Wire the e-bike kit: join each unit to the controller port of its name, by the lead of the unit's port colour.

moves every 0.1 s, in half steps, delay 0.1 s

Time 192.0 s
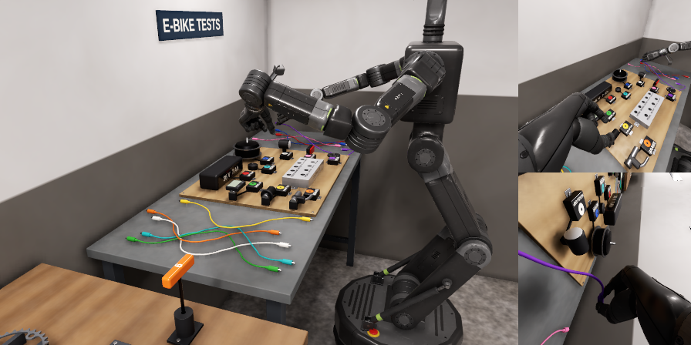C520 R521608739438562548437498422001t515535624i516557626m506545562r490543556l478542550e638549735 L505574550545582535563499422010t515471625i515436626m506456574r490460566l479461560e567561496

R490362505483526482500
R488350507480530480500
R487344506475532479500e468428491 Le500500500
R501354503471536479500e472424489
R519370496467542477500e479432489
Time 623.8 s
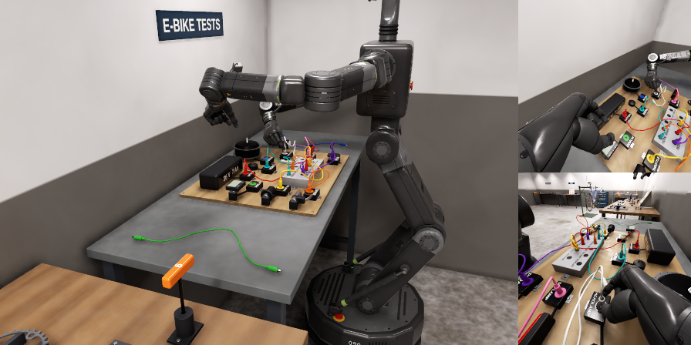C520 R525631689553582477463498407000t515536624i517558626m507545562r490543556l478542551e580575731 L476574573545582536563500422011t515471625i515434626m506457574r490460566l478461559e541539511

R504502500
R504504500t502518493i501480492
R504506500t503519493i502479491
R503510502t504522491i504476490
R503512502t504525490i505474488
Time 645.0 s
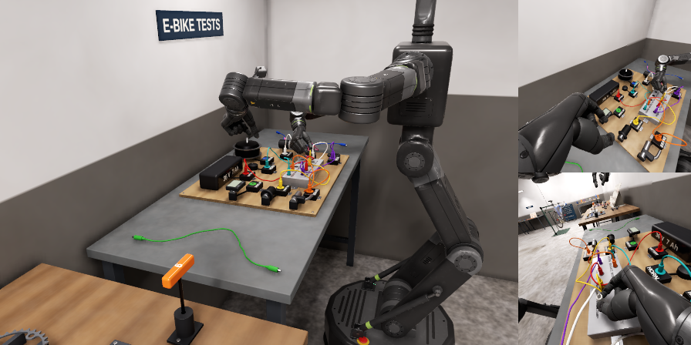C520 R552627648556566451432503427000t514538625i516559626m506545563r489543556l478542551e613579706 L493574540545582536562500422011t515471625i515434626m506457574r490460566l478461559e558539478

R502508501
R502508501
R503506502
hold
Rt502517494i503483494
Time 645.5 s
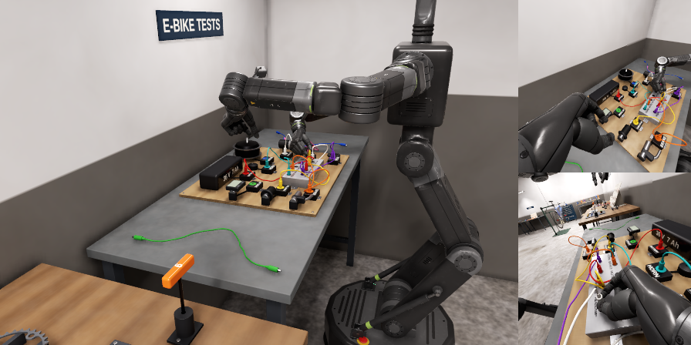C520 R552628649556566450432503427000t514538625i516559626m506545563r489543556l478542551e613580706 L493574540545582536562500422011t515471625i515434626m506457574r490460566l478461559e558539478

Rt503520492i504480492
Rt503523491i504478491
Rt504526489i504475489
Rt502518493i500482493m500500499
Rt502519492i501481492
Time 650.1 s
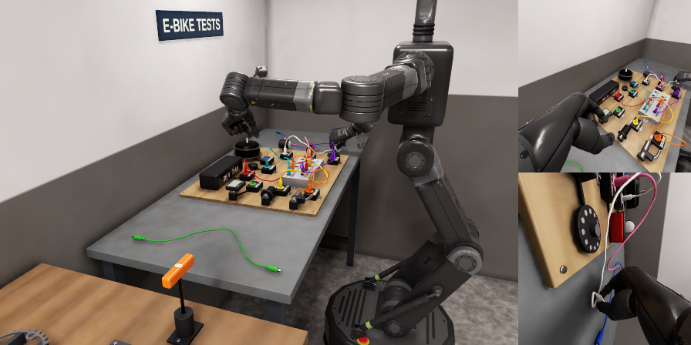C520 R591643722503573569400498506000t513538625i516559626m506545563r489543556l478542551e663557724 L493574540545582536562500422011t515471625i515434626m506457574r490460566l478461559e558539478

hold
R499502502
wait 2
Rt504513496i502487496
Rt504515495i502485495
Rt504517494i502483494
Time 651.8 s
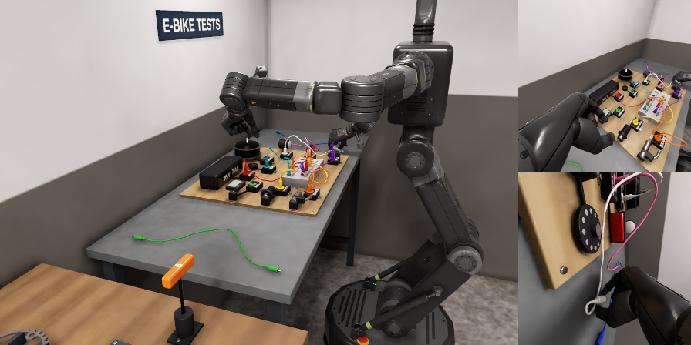C520 R591643722503573569400498506012t515528624i515565625m506543574r490541565l478540557e663557724 L493574540545582536562500422011t515471625i515434626m506457574r490460566l478461559e558539478

Rr500499501
hold
R500500500l501499501
R500502500
hold
hold
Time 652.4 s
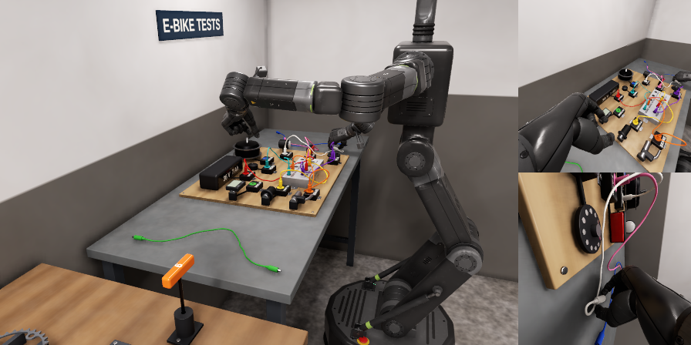C520 R591643722503573569400498506011t515529624i515565626m506543574r490540566l479539559e663557724 L493574540545582536562500422011t515471625i515434626m506457574r490460566l478461559e558539478

hold
hold
hold
R501490503
R502482501499498502500
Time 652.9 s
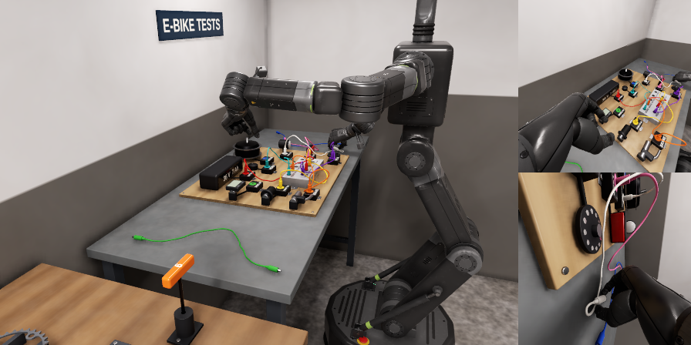C520 R591643722503573569400498506011t515529624i515565626m506543574r490540566l479539559e663557724 L493574540545582536562500422011t515471625i515434626m506457574r490460566l478461559e558539478

R502474501497490501500
R502472497497482501500
R504472498496472500500
R506478494494464498500
R509482497494460498500
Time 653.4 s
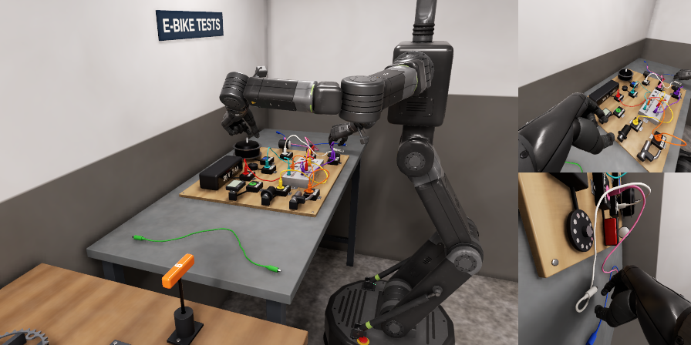C520 R591638722494574567400498492011t515529624i515565626m506543574r490540566l479539559e669548725 L493574540545582536562500422011t515471625i515434626m506457574r490460566l478461559e558539478

R508484495492460497500
R507484497492460497500
R507484497492460497500
R507486497495464497500
R507488497495468497500
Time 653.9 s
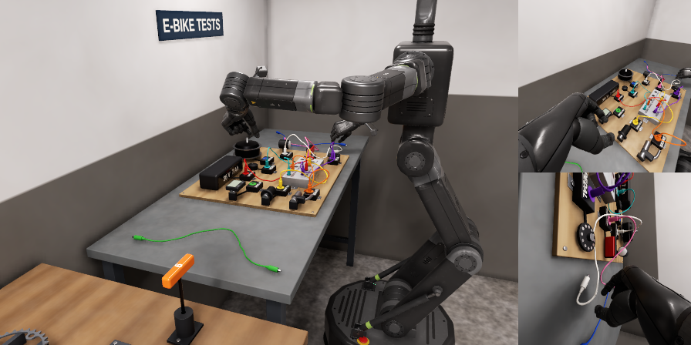C520 R592634720474578557408499460011t515529624i515565626m506543574r490540566l479539559e675537724 L493574540545582536562500422011t515471625i515434626m506457574r490460566l478461559e558539478

R502490497497476498500
R503492499497480498500
hold
hold
hold
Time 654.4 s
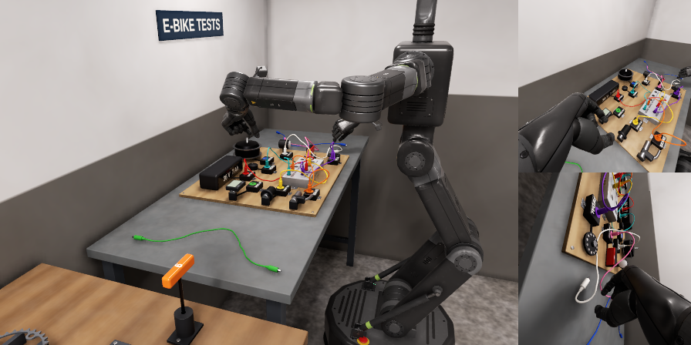C520 R592632720467580550416500445011t515529624i515565626m506543574r490540566l479539559e677534723 L493574540545582536562500422011t515471625i515434626m506457574r490460566l478461559e558539478

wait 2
R500480500498492499500
R500462500497486498500
R501450503497482498500
R502454501497482498500
R501456503499482497500
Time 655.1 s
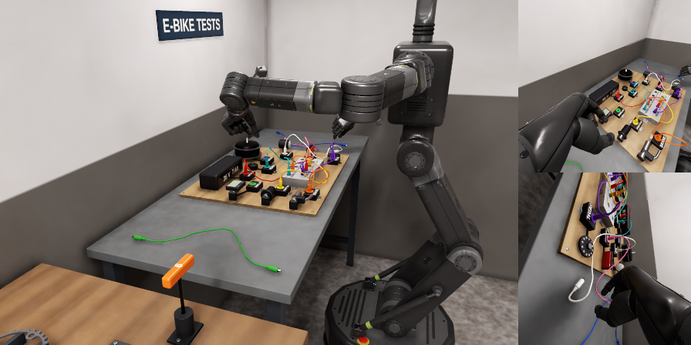C520 R592626719463581546421499438011t515529624i515565626m506543574r490540566l479539559e681528721 L493574540545582536562500422011t515471625i515434626m506457574r490460566l478461559e558539478

R501458503498484496500
R498448499496478495500e546510477
R491430492493468496500e547520475
R481424481494458494500
R471430467494454494500
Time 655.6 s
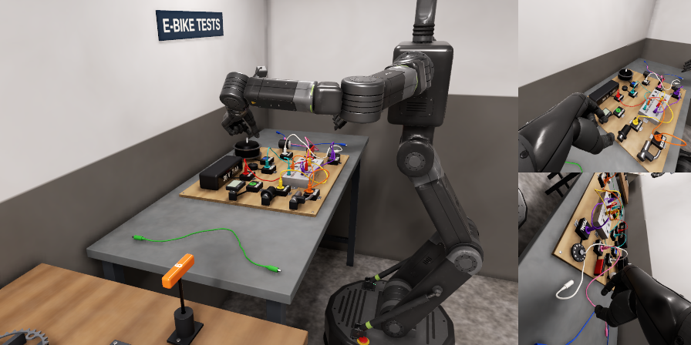C520 R591613718458584535435500424011t515529624i515565626m506543574r490540566l479539559e690529717 L493574540545582536562500422011t515471625i515434626m506457574r490460566l478461559e557539478

R458452454494454491500
R447468442494454491500
R439482432497454491500
R434488424497454491500
R438492427498458492500
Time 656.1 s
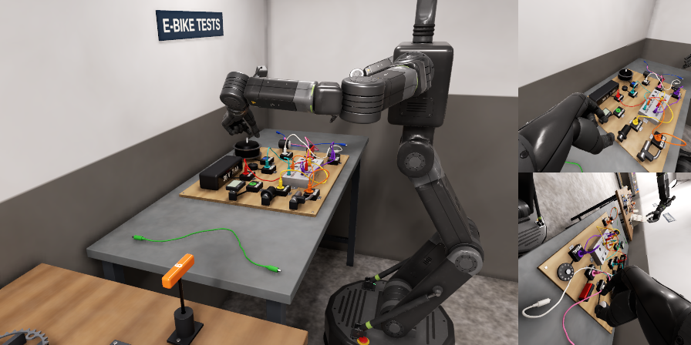C520 R580604704454588515469500405011t515529624i515565626m506543574r490540566l479539559e676535723 L493574540545582536562500422011t515471625i515434626m506457574r490460566l478461559e557539478

R445492434498462492500
R456494446500468493500
R465496458499476494500
R477496473499484497500e455508507
Re479498503
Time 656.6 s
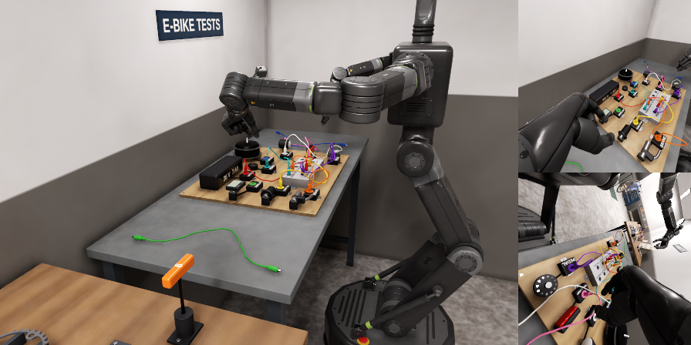C520 R568603690458591502496500400011t515529624i515565626m506543574r490540566l479539559e659541727 L493574540545582536562500422011t515471625i515434626m506457574r490460566l478461559e557539478

R499498497
hold
hold
hold
R505500503
R520506520500492504500
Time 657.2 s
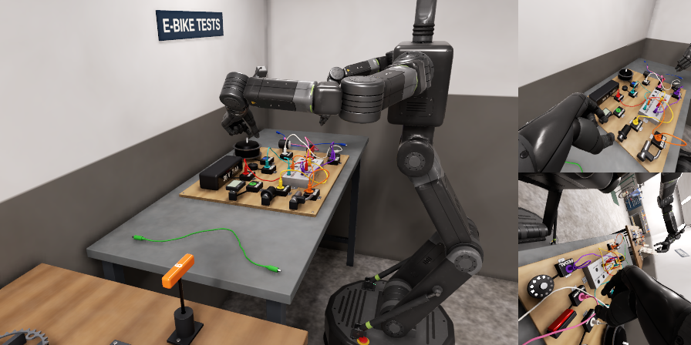C520 R568602689458591501498500400011t515529624i515565626m506543574r490540566l479539559e659540728 L493574540545582536562500422011t515471625i515434626m506457574r490460566l478461559e558539478

R540516542499484509500
R560534565499476513500
R572550577497468515500
R572568577496464517500
R564582570497464519500
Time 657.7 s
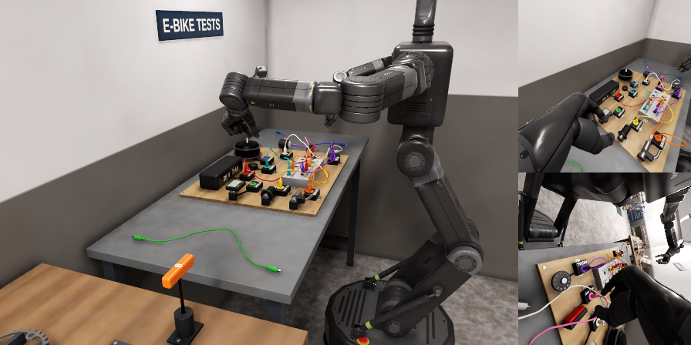C520 R579610701451587492516499401011t515529624i515565626m506543574r490540566l479539559e667539726 L493574540545582536562500422011t515471625i515434626m506457574r490460566l478461559e557539478

R555596562495464518500
R546600554496466517500
R533586538496472514500
R523562524498480511500
R511532512498488506500
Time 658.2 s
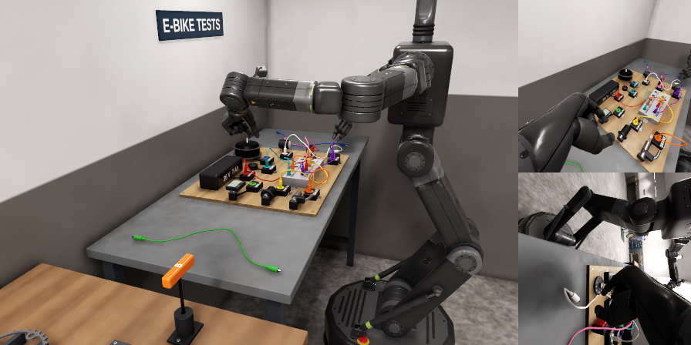C520 R591631713444578474541499409011t515529624i515565626m506543574r490540566l479539559e661546726 L493574540545582536562500422011t515471625i515434626m506457574r490460566l478461559e558539478

hold
R500500500
hold
hold
R502518501492500512500
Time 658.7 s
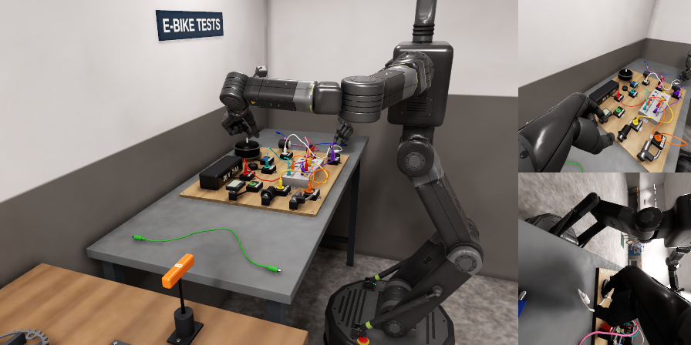C520 R591634714443577472544500410011t515529624i515565626m506543574r490540566l479539559e660547726 L493574540545582536562500422011t515471625i515434626m506457574r490460566l478461559e558539478

R505536503485498524500
R507550504478498534500
R503548507481498533500
R502538504488500523500e470538495
R500526500495500511500e482520495
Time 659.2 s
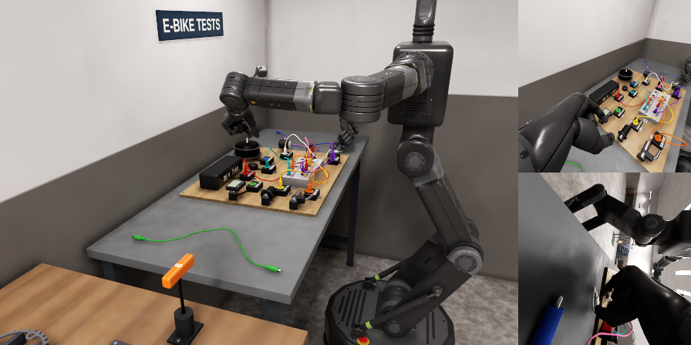C520 R592644715428558461546497411011t515529624i515565626m506543574r490540566l479539559e655557725 L493574540545582536562500422011t515471625i515434626m506457574r490460566l478461559e558539478

hold
R501504498
hold
hold
hold
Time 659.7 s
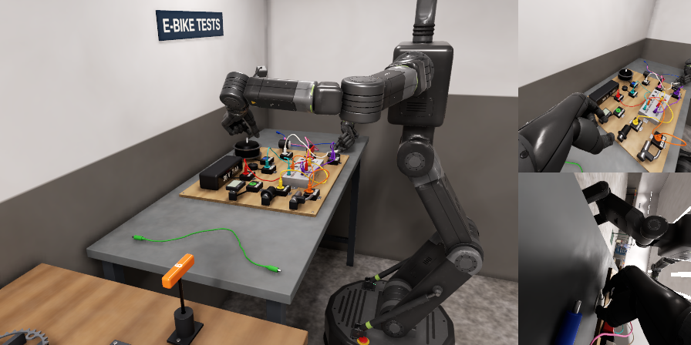C520 R592644715428557462546498411010t514529624i515565626m506543574r490540566l479539559e654558725 L493574540545582536562500422011t515471625i515434626m506457574r490460566l478461559e557539478

R500502496t502501500i500498500
R502502494t502506499i501493498m500500499r500500499l500500499
R500504493t503512497i502487496m500500497r500500497l500500497
R502504494t504519494i503482494
R502504494m500500497r500500497l501500497
R502504497t504515495m500500497r500500497l501501498
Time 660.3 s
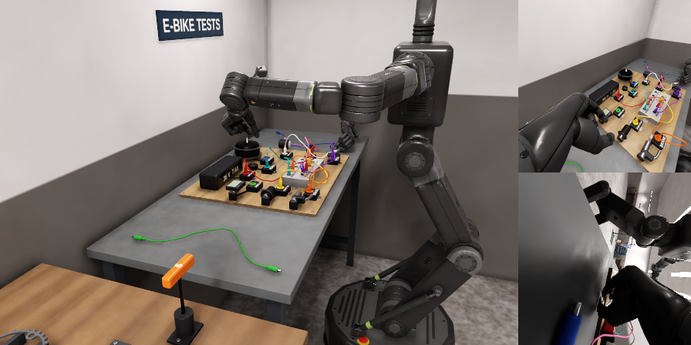C520 R592644714427557462546498411001t513534623i517556623m507543572r490540563l479539557e654558725 L493574540545582536562500422011t515471625i515434626m506457574r490460566l478461559e558539478

Rt504515495m500500497r500500497l501501498
Rm500500497r500500497l500500498
Rt504514496i501490497m500500497r500500497l500500498
Rt504512497i501492498m500500497l500500498
Rt504510498i501493498m500500497r500501498l500501498
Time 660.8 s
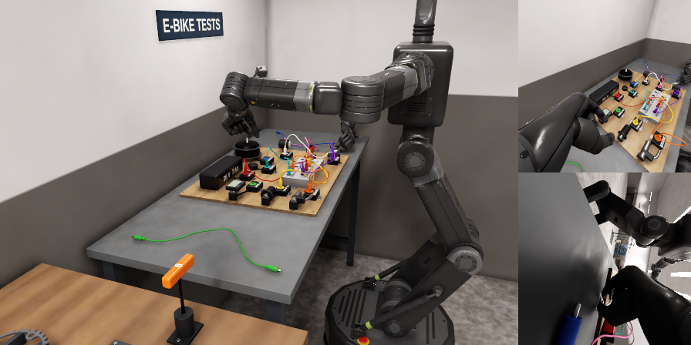C520 R592645714428557462546498411001t512534623i516556624m507544566r490540559l479540553e654558725 L493574540545582536562500422011t515471625i515434626m506457574r490460566l478461559e557539478

Rt504508499i501495499m500500497
Rt503506499i500497499m500501498r500501499l500501499
Rt503505499i500498500r499502500
Rt503504499i500499500m500500502l500500501
Rt504508498i501495499m500500503r500501502l500499502
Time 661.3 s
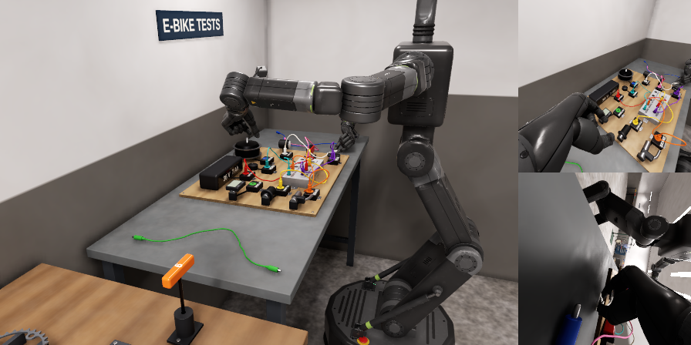C520 R592644714427557462546498411002t512533624i516556625m507544564r490541557l478541552e654558725 L493574540545582536562500422011t515471625i515434626m506457574r490460566l478461559e557539478

Rt504515496i502489496r500500501
R499502497t505519494i503485494m500500499r500500499l501500500
Ri503485494m500500498r500501498l500501499
Rm500500497r500501498l500501498
Rt504518494i502485494m500501498
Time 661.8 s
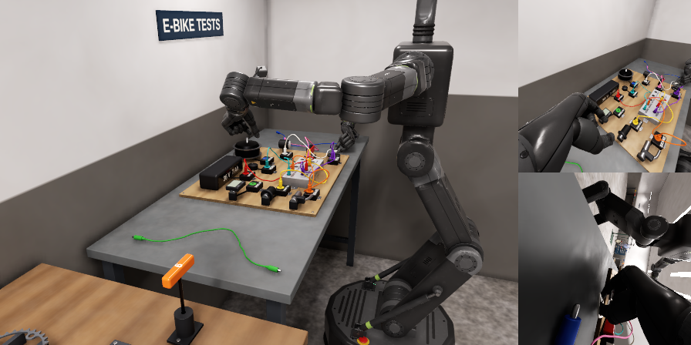C520 R592644714428557461546498411000t513535624i517556625m507544565r490542557l478541552e654558725 L493574540545582536562500422011t515471625i515434626m506457574r490460566l478461559e558539478

Rr500501499
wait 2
R501492498
R502484497
R507480493
R514484485
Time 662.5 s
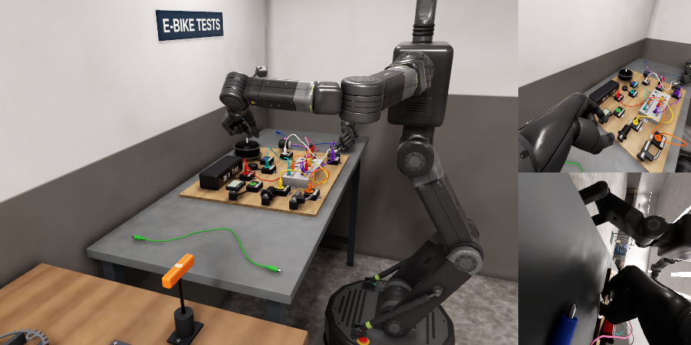C520 R592643714428558461546498411001t512535624i517556625m507545563r490543556l478541551e656556725 L493574540545582536562500422011t515471625i515434626m506457574r490460566l478461559e558539478

R520490480
R523496479
R520504480
R518510483
R512514489
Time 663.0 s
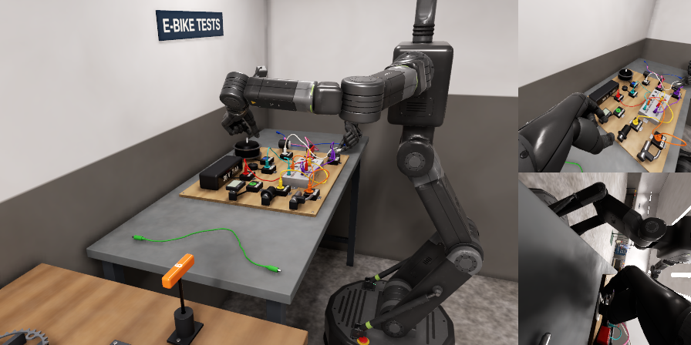C520 R596642709428558462546498411001t512535624i517556625m507545563r490543556l478541551e660553725 L493574540545582536562500422011t515471625i515434626m506457574r490460566l478461559e558539478

R505516496
hold
R500504500
hold
hold
hold
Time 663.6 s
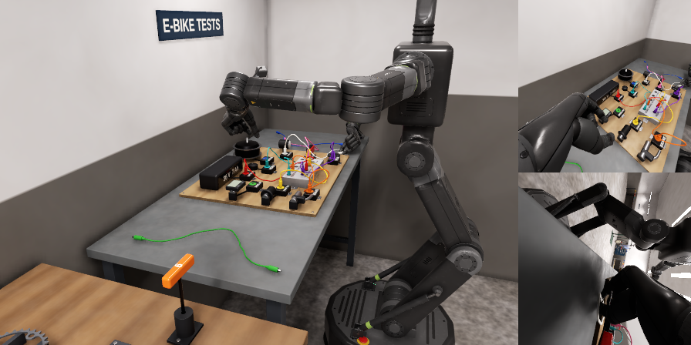C520 R597644708428558461546498411001t512535624i516556625m507545563r490543556l478541551e659555725 L493574540545582536562500422011t515471625i515434626m506457574r490460566l478461559e558539478

Rt502509497i501492497
Rt501500500i500499500
Rt500499500i500501500
R500500500t500499500i500502500
Rt500499500i500502500
Rt501498500i500503500
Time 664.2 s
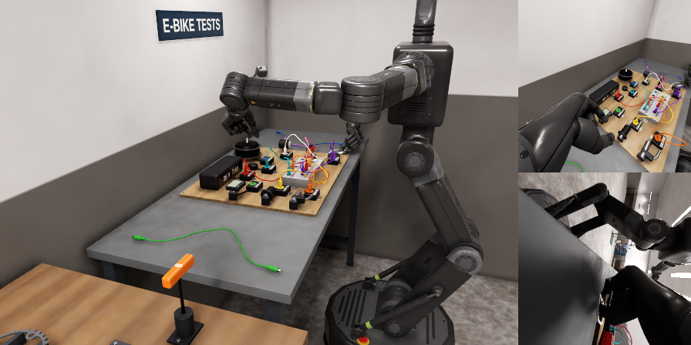C520 R597644708428558462546498411005t511532624i516558625m507545563r490543556l478541551e659555725 L493574540545582536562500422011t515471625i515434626m506457574r490460566l478461559e558539478

Rt501498500i500504500
hold
hold
Ri500503501
R500500500498500499500
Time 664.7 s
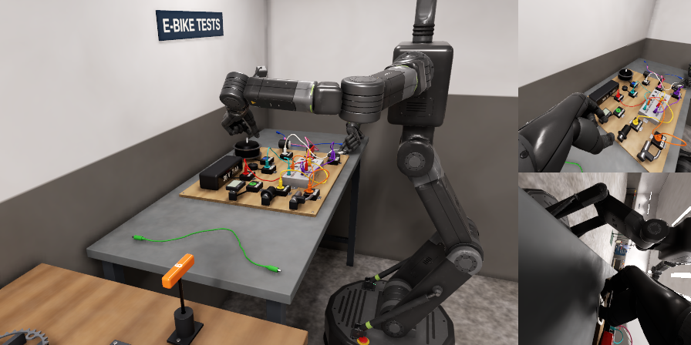C520 R597644708428558461546498411008t512531624i516561624m507545563r490543556l478541551e659555725 L493574540545582536562500422011t515471625i515434626m506457574r490460566l478461559e558539478

R499502502495500497500
R499502502495500497500
hold
Ri500501500
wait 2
Ri500500501
hold
